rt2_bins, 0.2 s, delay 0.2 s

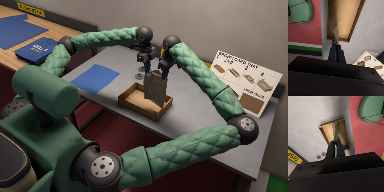R 705 -125 312, 3 12 -99, -100 7 -2, 8. L 705 -17 314, 2 -12 -99, 100 -6 3, 4. Base. Camera -215 -585 1054, 64 41 -65, 55 -83 2

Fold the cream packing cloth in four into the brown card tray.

0 123 135 127 128 128 128 244 123 135 127 128 128 128 240 128 128 128
